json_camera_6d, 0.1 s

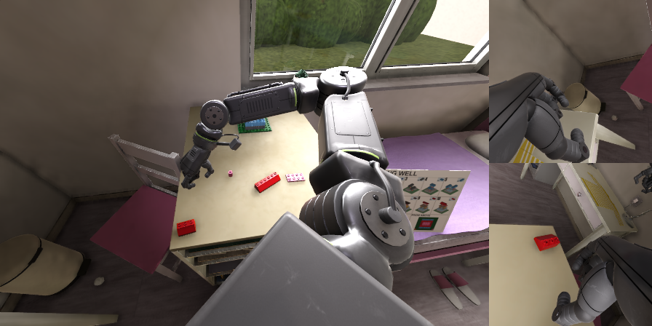R -129 56 481, 1 67 74, -71 53 -47, 21, tips 13 16 91, 14 63 91, 5 36 62, -9 34 56, -18 33 50. L -585 227 205, 1 67 74, 77 46 -43, 22, tips 14 -16 90, 13 -63 92, 5 -37 63, -8 -34 55, -18 -33 50. Base. Head -45 48. Camera 1293, 0 -67 -74
{"right": {"position": [-0.129, 0.056, 0.481], "rotation": [0.706, 0.520, -0.481, -0.708, 0.527, -0.470], "gripper": 0.021, "thumb": [0.013, 0.016, 0.091], "index": [0.014, 0.063, 0.091], "middle": [0.005, 0.036, 0.062], "ring": [-0.009, 0.034, 0.056], "little": [-0.018, 0.033, 0.050]}, "left": {"position": [-0.585, 0.227, 0.205], "rotation": [0.633, -0.575, 0.518, 0.774, 0.465, -0.430], "gripper": 0.022, "thumb": [0.014, -0.016, 0.090], "index": [0.013, -0.063, 0.092], "middle": [0.005, -0.037, 0.063], "ring": [-0.008, -0.034, 0.055], "little": [-0.018, -0.033, 0.050]}, "base": [0.000, 0.000, 0.000], "head": [-0.788, 0.830]}

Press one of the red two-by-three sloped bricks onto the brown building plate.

{"right": {"position": [-0.155, 0.117, 0.457], "rotation": [0.828, 0.411, -0.381, -0.560, 0.609, -0.561], "gripper": 0.022, "thumb": [0.013, 0.016, 0.091], "index": [0.014, 0.063, 0.091], "middle": [0.005, 0.036, 0.063], "ring": [-0.009, 0.034, 0.055], "little": [-0.018, 0.033, 0.050]}, "left": {"position": [-0.585, 0.227, 0.205], "rotation": [0.633, -0.576, 0.518, 0.774, 0.465, -0.430], "gripper": 0.022, "thumb": [0.014, -0.015, 0.090], "index": [0.013, -0.063, 0.092], "middle": [0.006, -0.037, 0.062], "ring": [-0.008, -0.034, 0.055], "little": [-0.018, -0.033, 0.049]}, "base": [0.000, 0.000, 0.000], "head": [-0.787, 0.830]}
